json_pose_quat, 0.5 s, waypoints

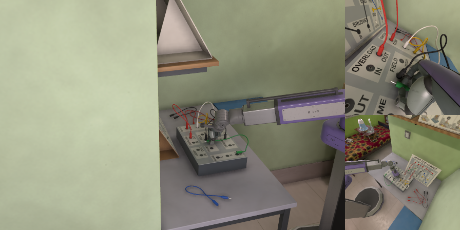R 401 -548 865, 10 -3 -99, -57 -82 -3, 0, tips 17 37 104, 19 58 103, 7 32 74, -8 28 68, -17 31 58. Base. Camera 1577 698 1928, -53 -71 -47, -80 60 0
{"arm": {"position": [0.401, -0.548, 0.865], "rotation": [0.000, 0.952, -0.300, 0.054], "gripper": 0.000, "thumb": [0.017, 0.037, 0.104], "index": [0.019, 0.058, 0.103], "middle": [0.007, 0.032, 0.074], "ring": [-0.008, 0.028, 0.068], "little": [-0.017, 0.031, 0.058]}, "base": [0.000, 0.000, 0.000]}

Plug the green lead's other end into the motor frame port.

{"arm": {"position": [0.401, -0.548, 0.882], "rotation": [-0.001, 0.953, -0.298, 0.051], "thumb": [0.020, 0.054, 0.093], "index": [0.023, 0.042, 0.092], "middle": [0.007, 0.032, 0.071], "ring": [-0.008, 0.029, 0.063]}}
